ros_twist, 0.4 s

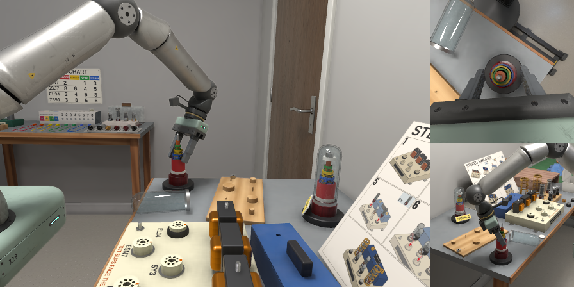R 386 383 901, -36 -30 -88, -64 76 0, 59. Camera 458 -465 1125, 5 98 -21, 100 -4 2

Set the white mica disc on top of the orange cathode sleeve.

twist: {linear: {x: -0.026, y: -0.083, z: 0.150}, angular: {x: 0.00, y: 0.00, z: -0.12}}
gripper: {position: 0.059}
